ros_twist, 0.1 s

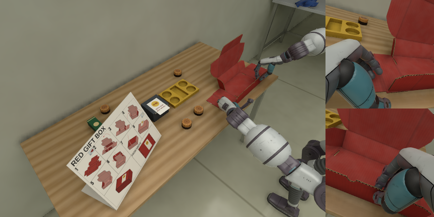R 545 -67 844, 1 27 -96, 100 0 2, 0, tips 24 51 150, 31 68 153, 7 69 152. L 545 236 817, 1 -76 -64, -100 -1 -1, 58, tips 21 -19 153, 29 -97 155, 6 -97 155. Base. Camera 188 1099 1697, 52 -46 -72, -69 -72 -4

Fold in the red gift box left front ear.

right_twist: {linear: {x: 0.000, y: 0.000, z: 0.000}, angular: {x: 0.00, y: 0.00, z: 0.00}}
right_gripper: {position: 0.000}
right_thumb: {thumb_x: 0.000, thumb_y: 0.000, thumb_z: 0.000}
right_index: {index_x: 0.000, index_y: 0.000, index_z: 0.000}
right_middle: {middle_x: 0.000, middle_y: 0.000, middle_z: 0.000}
left_twist: {linear: {x: 0.000, y: 0.000, z: 0.000}, angular: {x: 0.00, y: 0.00, z: 0.00}}
left_gripper: {position: 0.058}
left_thumb: {thumb_x: 0.000, thumb_y: 0.000, thumb_z: 0.000}
left_index: {index_x: 0.000, index_y: 0.000, index_z: 0.000}
left_middle: {middle_x: 0.000, middle_y: 0.000, middle_z: 0.000}
cmd_vel: {linear: {x: 0.000, y: 0.000}, angular: {z: 0.00}}
